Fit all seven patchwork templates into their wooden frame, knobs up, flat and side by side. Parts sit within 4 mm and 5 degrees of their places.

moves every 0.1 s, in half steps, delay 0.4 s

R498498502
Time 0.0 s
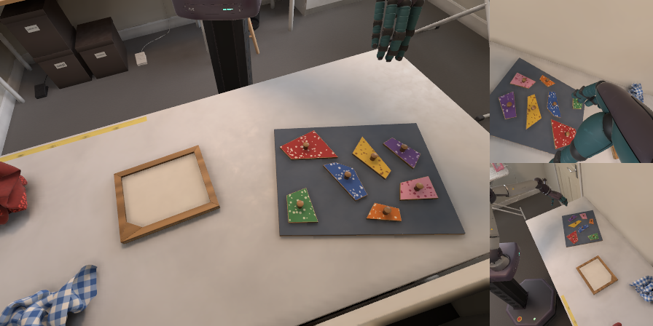C556 R567582375500600500484500401096t515488623i521606624m504606625r487607622l472604602e521507475

hold
Ri501500500r500489501l500498501
Ri502500500m501500500r500458494l502476507
Ri502500500m502500500r502437467l506446496
Rm502500500r503450448l507439468
Rl505462455
Rl501489465
Rl500500486
Rr500501495l501500495
R498504502l501501497
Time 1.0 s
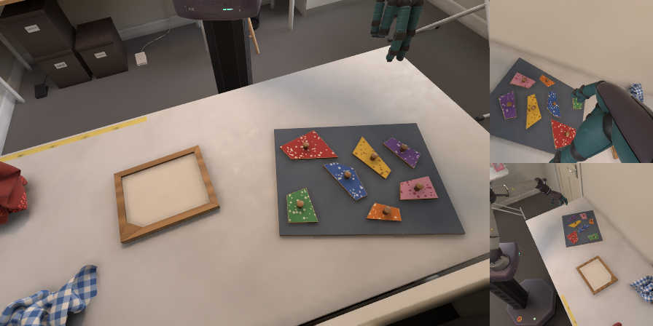C556 R567582375500600500484500401096t515488623i523605624m506606625r489543590l477549597e521507475

R498516502r500500498l501500498e502520500
R498534502r500500499l500501499e502538500
R498550502e502552500
R498560502e504556498
R498558502e504554498
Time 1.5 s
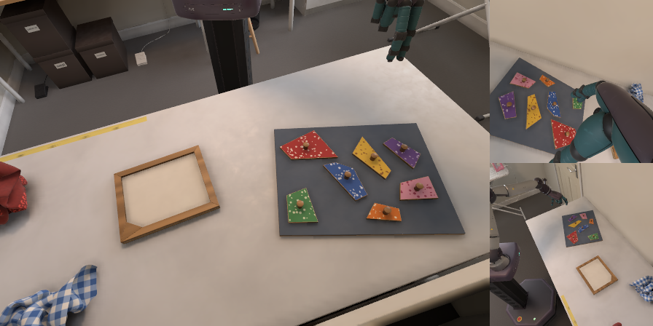C556 R567582375500600500484500401096t515488623i523606624m506606625r490540567l479538561e521508475

R498550502e502552500
R498544502e502550500
R498542502e500550500
R498532502e498546500
hold
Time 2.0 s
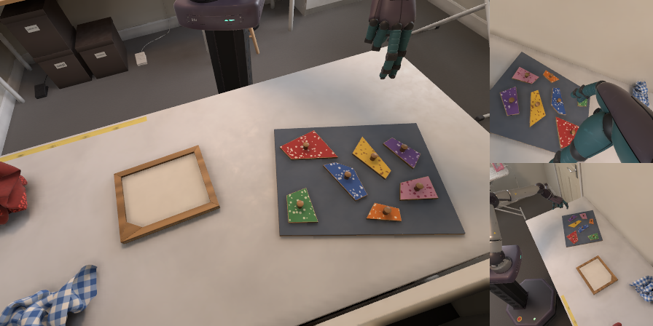C556 R567594376500600500484500401096t515488623i523606624m506606625r490540566l479539560e522518475

hold
hold
hold
hold
R502500494498496500500t500508501i500489501m500492500
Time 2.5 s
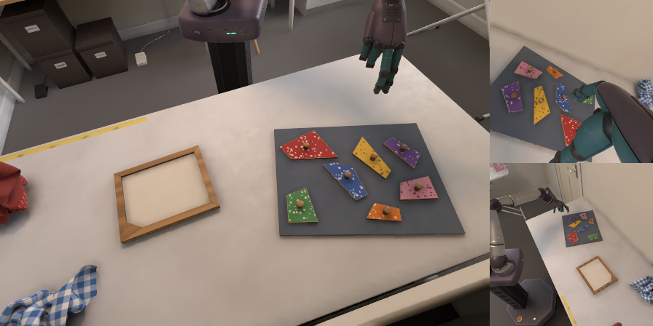C556 R567602376500600500484500401096t515488623i523606624m506606625r490540566l479539560e521527475

R505502486498490500500t500512501i500485501m500488500
R511504473496484500500t500513501i501487500m500488500
R516510461494476500500t500512500i501489500m500488500
R525518449492468498500t500513500i500488500m500488500
R531526436490462499500t500512500i500488500m500488500
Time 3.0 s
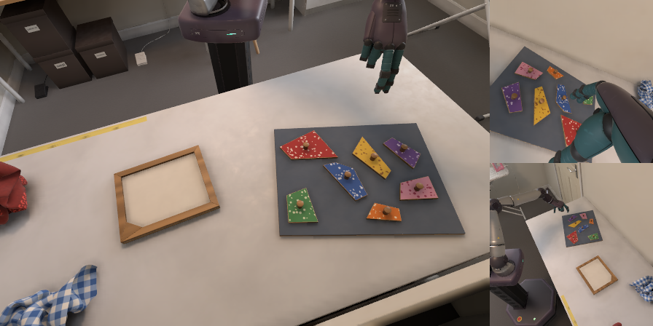C556 R568602375500600500485500401093t515492624i523598626m506602625r490540566l479539560e521528475

R532534430488458499500t500512500i500495500m500488500
R532540428488456497500t500504500i500495500m500495500
R532544430488456497500t500503500m500495500
R532548430488456495500t500499500i500499500m500499500
R532554430488456495500t500504500i500498500m500496500r500500499l500500499
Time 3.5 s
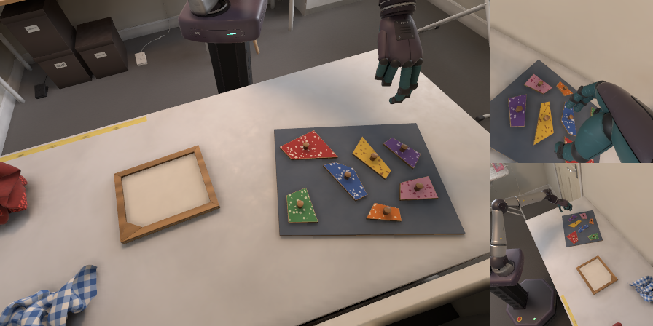C556 R573606364500600494508494400053t515512624i524579625m506582625r490540566l479539560e521530467

R532556428490456493500t500502500i500499500m500499500r500500499
R532560428490456493500t500504500i500497500m500498500
R532562428489458491500t500501500i500501500m500501500r500500501
R528574434489462491500i500501500l500500501
R523582443491466490500t500499500m500501500
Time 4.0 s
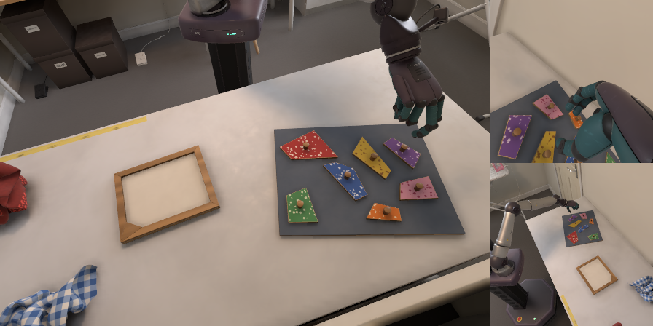C556 R581618347505599487541486410043t515517624i524575625m506575625r490540566l479539559e518538449

R517566453494472492500
R514538461496478494500
R511518473496482494500
R507512482498488496500
hold
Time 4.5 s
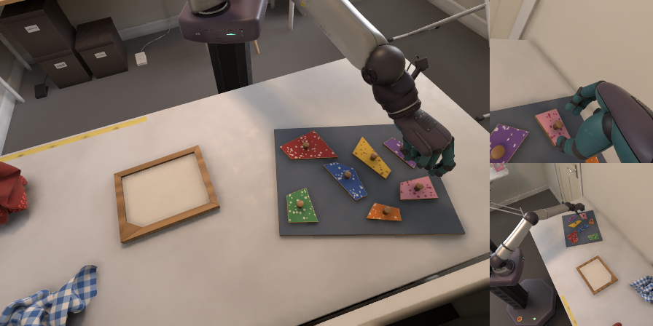C556 R588634332515597483565478427042t515519624i524575625m506576625r490540567l479539560e509556425

hold
hold
hold
R498498502
Rt500505500i500495500m500495500
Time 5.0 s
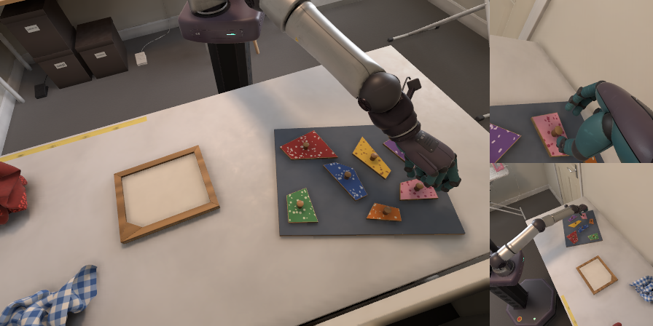C556 R591639326519597483572475435042t515518624i524575625m506576625r490540567l479539560e505571417

R498504502498498498500
R498512502t500505500i500495500m500495500
R496520502t500504500i500495500m500495500
R496524502t500504500i500495500m500495500
R496522502t500505500i500495500m500495500
R498520502t500505500i500495500m500495500
R498514502t500505500i500495500m500495500
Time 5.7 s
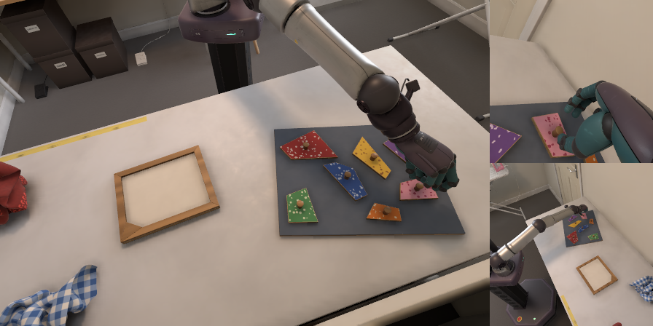C556 R591640326520596483572474436033t515523625i524570625m506571625r490540567l479539560e504572416

R498510504t500505500i500494500m500495500
R498504504t500505500i500494500m500495500
Rt500505500i500494500m500495500
Rt500503500i500498500m500494500
Rt500503499i499498499m500499499r500500499
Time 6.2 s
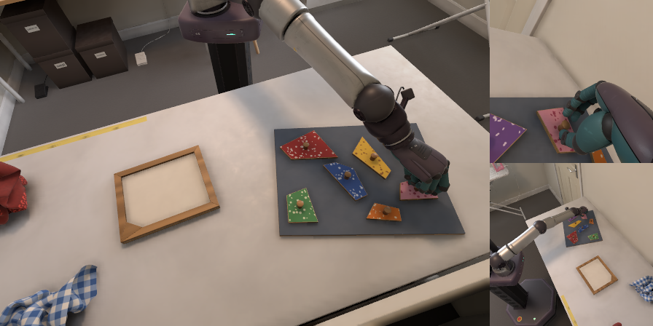C556 R590645326520596483572474436018t515530625i524563626m506563626r490540567l479539560e504576416

Rt500507497i499496498m500498498r500500498l500500499
Rt500510497i499495498m500497497r500500497l501500497
Rm500496498r500500497
Rt501508498r500500497l501501497
Rr500500497l501500497
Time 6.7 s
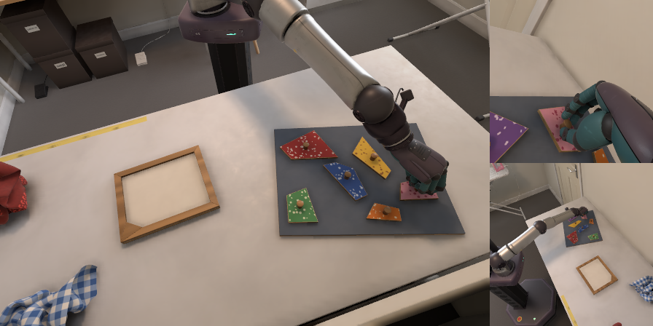C556 R591645326520596483572474436010t515533625i524558626m506558626r490540566l479539560e505576416

Rr500500497l500500498
Rr500500497l500500498
R496496504
R496494504r500501497l500501498
R496494504
hold
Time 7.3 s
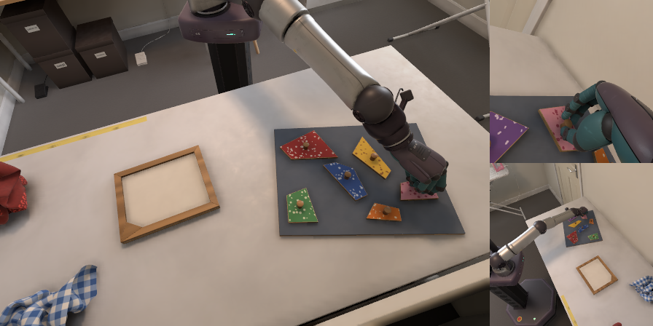C556 R590646326520596483572474436009t515534624i524557625m506558625r490540561l479539555e505576416

Rr499501499l500501499
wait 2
R498488504500504500500
R498478504500510500500
R490466505498518500500
R476460505498524500500
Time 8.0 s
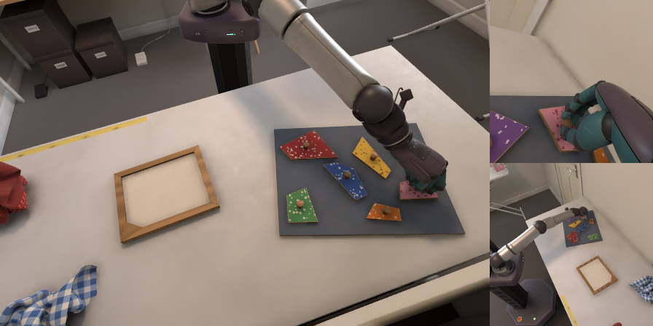C556 R590645326520596483572474436009t515534624i524557625m506558625r490542557l478541552e504575416

R456458508500532500500
R438462509500540500500
R416472511500546500500t501509497i499495498r500501499
R400480509500548500500t502510497i499494498m500495498l500501499
R388488510500548500500t502511497r500501499
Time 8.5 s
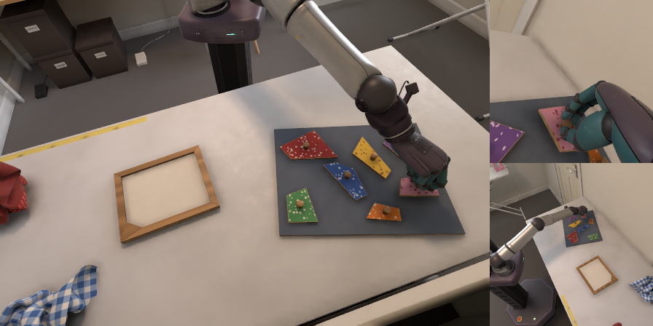C556 R589641326518596480566473429009t515534624i524557625m506558625r490542557l478541552e507568419

R386494510500546502500i498494498m500494498
R386496510500546502500
R386498510500546502500
R388496510500548502500
R388498512500548502500
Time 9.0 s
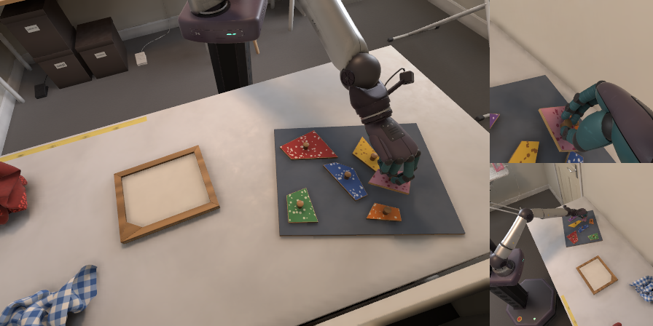C556 R570635328511596476538473412008t516535624i524557625m506558625r490542556l478542551e515551433

R388498512500548502500
R388500512500546502500
R388500512500546502500
R390500512500546500500t500512496m500495498
R388500510500546502500
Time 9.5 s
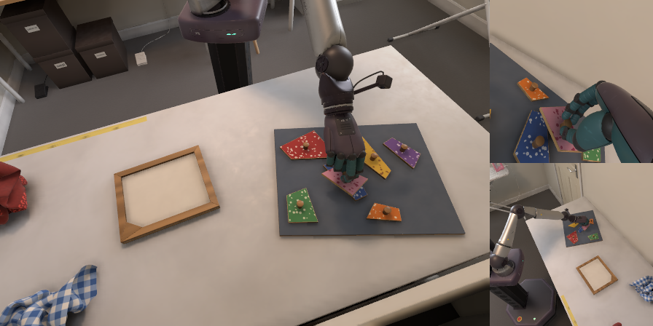C556 R545635330502596474504474404008t516534624i524557625m506557625r490543556l478542551e525550446

R390500510500546500500
R388500510500546502500
R388498510500546500500
R388498510500546502500
R388498510500546500500
